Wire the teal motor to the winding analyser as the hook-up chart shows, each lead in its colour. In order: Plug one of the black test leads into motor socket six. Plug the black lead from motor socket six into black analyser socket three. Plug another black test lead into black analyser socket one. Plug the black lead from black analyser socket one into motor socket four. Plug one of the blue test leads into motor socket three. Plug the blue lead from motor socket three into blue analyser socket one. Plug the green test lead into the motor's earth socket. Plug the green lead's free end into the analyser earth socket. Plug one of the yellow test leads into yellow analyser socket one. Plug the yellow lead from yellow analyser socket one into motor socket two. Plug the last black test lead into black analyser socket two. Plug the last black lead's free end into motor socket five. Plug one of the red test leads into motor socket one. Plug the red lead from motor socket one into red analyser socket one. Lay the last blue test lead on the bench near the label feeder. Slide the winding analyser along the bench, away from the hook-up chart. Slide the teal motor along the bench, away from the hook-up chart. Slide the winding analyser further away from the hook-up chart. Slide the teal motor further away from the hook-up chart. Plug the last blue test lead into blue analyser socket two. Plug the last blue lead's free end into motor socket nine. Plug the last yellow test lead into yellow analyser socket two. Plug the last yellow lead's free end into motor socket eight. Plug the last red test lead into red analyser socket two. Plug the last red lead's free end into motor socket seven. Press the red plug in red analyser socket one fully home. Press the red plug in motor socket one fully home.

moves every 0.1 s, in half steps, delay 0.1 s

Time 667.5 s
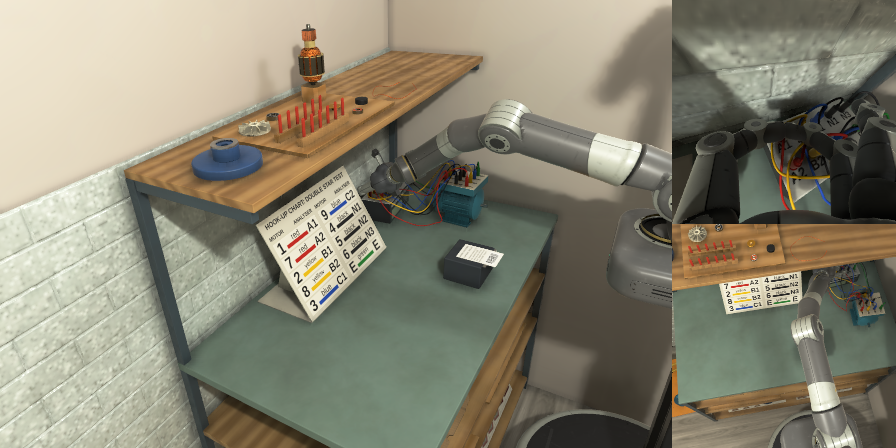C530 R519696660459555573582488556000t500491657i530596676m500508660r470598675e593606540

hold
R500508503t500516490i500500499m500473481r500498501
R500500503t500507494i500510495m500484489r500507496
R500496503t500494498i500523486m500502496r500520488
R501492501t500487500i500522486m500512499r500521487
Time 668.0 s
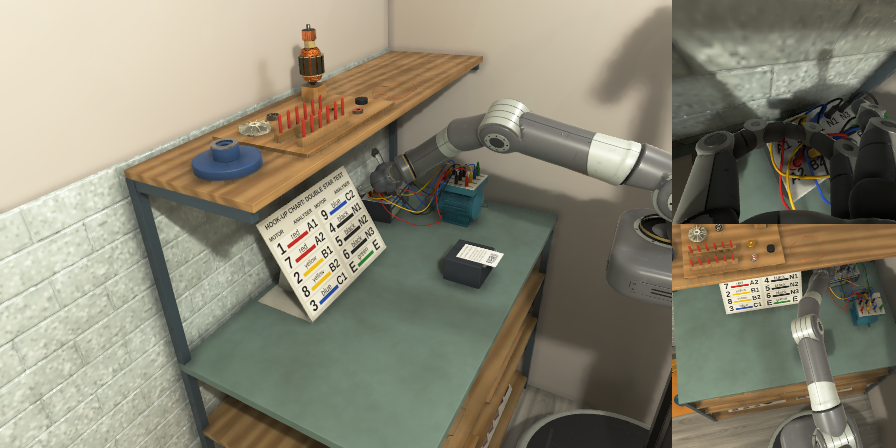C530 R519696660459556572582488556000t500490658i530600674m500507661r470601673e593605540

R501488501t500486501i500518487m500515500r500516489
R501486499i500511491m500515502r500511491
R505478493t500496501i500507495m500510501
R509468486i500504497m500502500
R515462478m500498500
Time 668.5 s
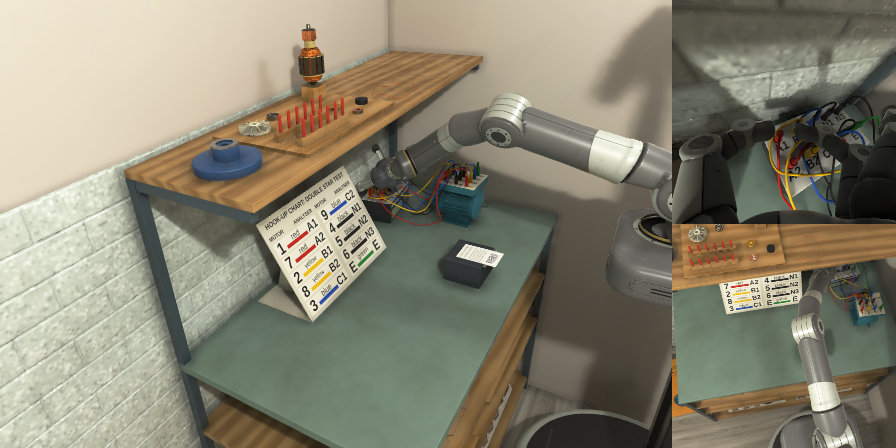C530 R520691659459556572582488556024t500477658i530625657m500524660r470624657e594599538

R520462471
R520470468i500502498
R517480471
R511492485i500504496m500499500
hold
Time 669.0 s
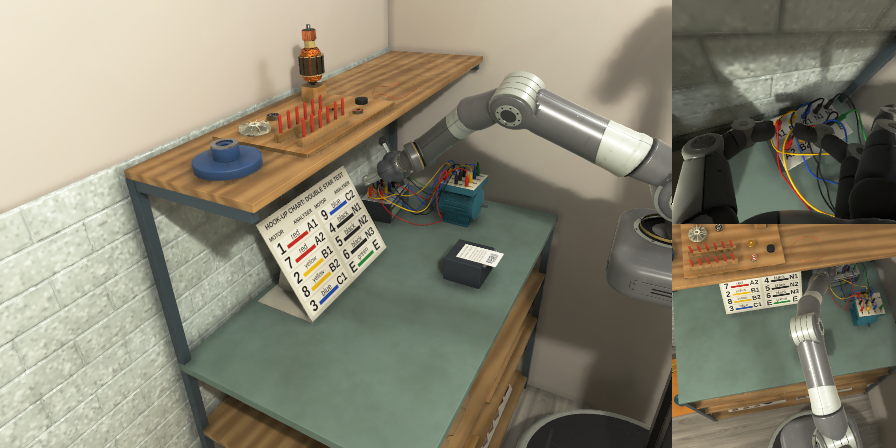C530 R525683652459555572582488556021t500477658i530622659m500521660r470625657e597589534

R500502500
R500500500i500504496
R501500499503500500500
R503502492507502502500
R506504483511502506500e482508468
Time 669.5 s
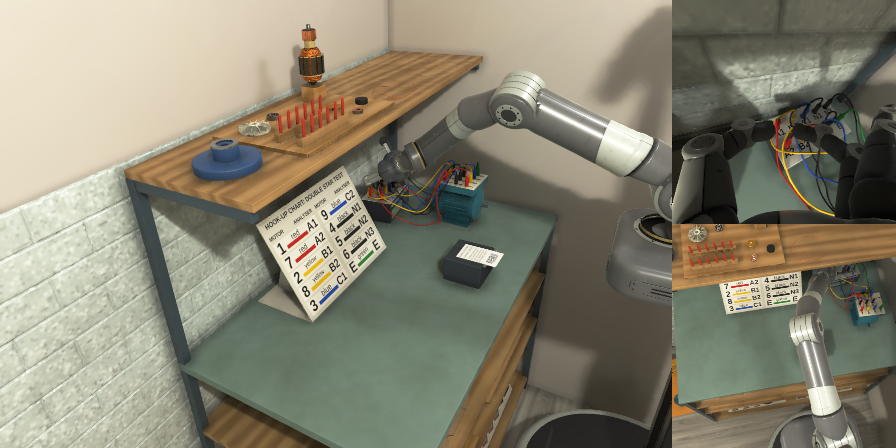C530 R525684651459554574583487555020t500477658i530622660m500521660r470625657e596588532

R511504476518502508500e478512461
R515506472522504509500
R517508471526504511500
R516508467528504512500
R516506467529506514500
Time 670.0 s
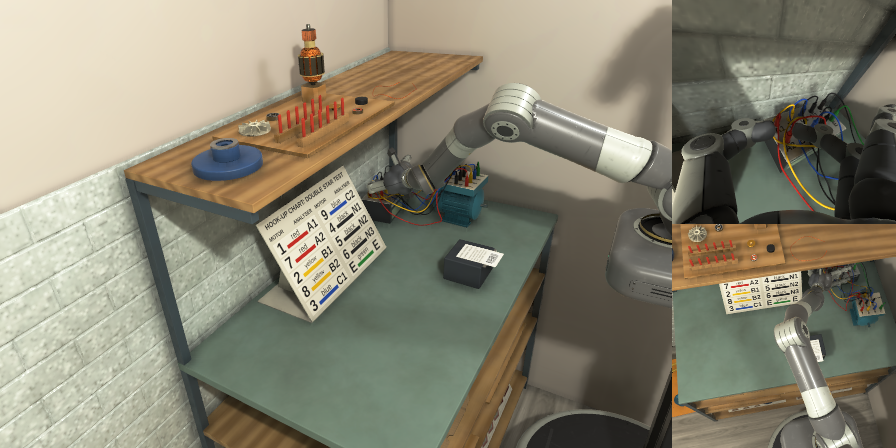C530 R529685643457534584585485550020t500477658i530622660m500521660r470625657e589594520

R517506468531506513500
R515506470529504511500
R515508472525504512500
R512506478521504511500
R511504482518504508500
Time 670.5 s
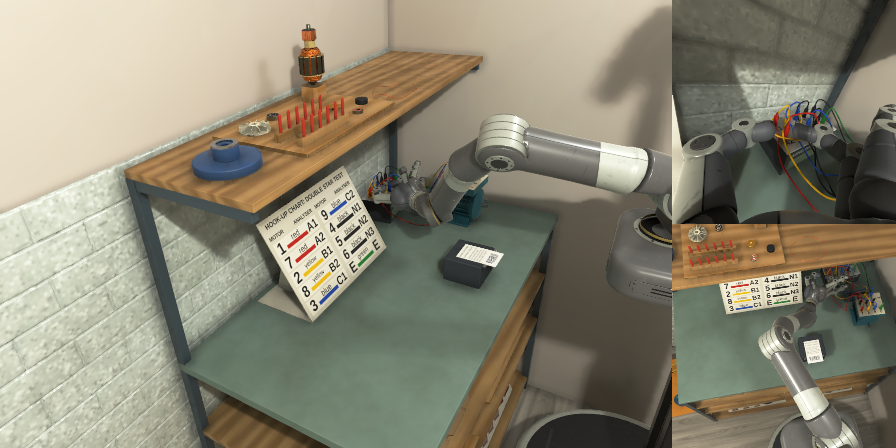C530 R533686636457511590588483544020t500477658i530622660m500521660r470625657e584604511

hold
R502502496
R500500500
hold
R500498500
R501484499
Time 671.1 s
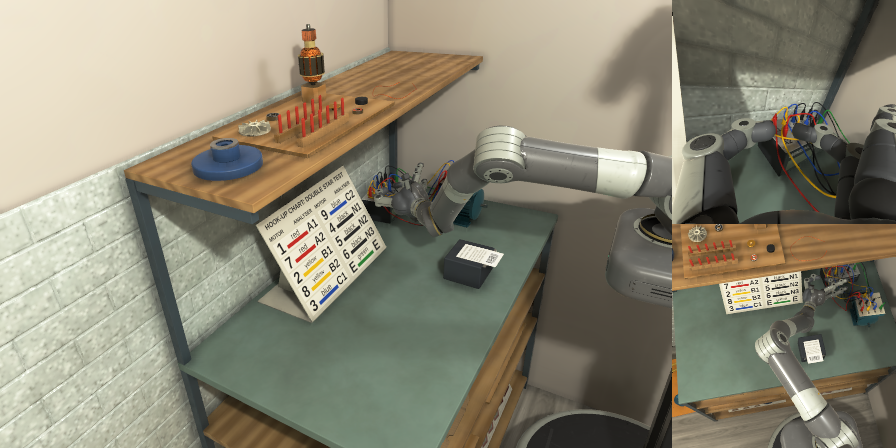C530 R533686634458504591589483542020t500477658i530622660m500521660r470625657e582609508

R503470497497502500500
R507458496496504498500
R510452496494506497500
R516448499490508498500
R525448501487510498500e523434484
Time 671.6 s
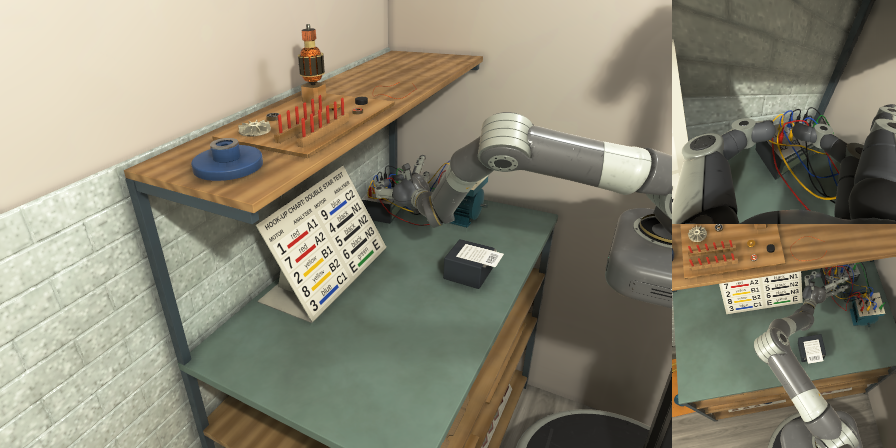C530 R535677633461507592590483540020t500477658i530622660m500521660r470625657e584600506

R538448503480516496500
R549452506476520495500
R562460508473522495500
R573468509472522493500
R576474506472522493500
